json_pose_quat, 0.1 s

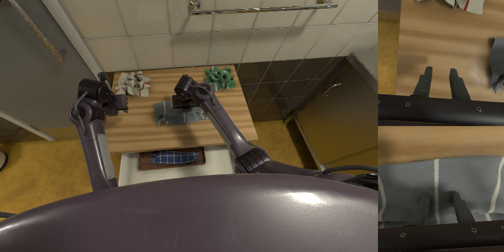R 558 -36 143, 21 0 -98, 0 -100 0, 40. L 530 244 220, 31 0 -95, 0 -100 0, 29. Base. Camera 120 -6 786, 47 -5 -88, -11 -99 0
{"right": {"position": [0.558, -0.036, 0.143], "rotation": [0.001, 0.995, -0.002, 0.105], "gripper": 0.040}, "left": {"position": [0.530, 0.244, 0.220], "rotation": [0.000, -0.988, -0.001, -0.155], "gripper": 0.029}, "base": [0.000, 0.000, 0.000]}

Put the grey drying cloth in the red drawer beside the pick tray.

{"right": {"position": [0.559, -0.037, 0.141]}}
